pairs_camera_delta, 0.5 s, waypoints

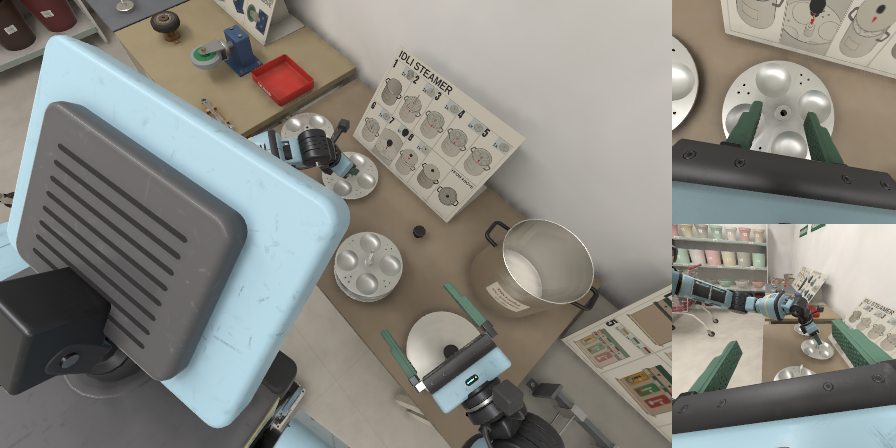R 128 138 491, -55 -73 41, 80 -60 -1, 110. L 36 -174 945, 42 2 91, 65 69 -32, 52. Base. Camera 852, 2 -42 -91

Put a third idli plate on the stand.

R: position x=+0 y=+0 z=+0 | L: position x=+3 y=-3 z=+12 rotation rx=+0.3 ry=-0.1 rz=-0.5 | base forward=+0 left=+0 turn_left=+0.0
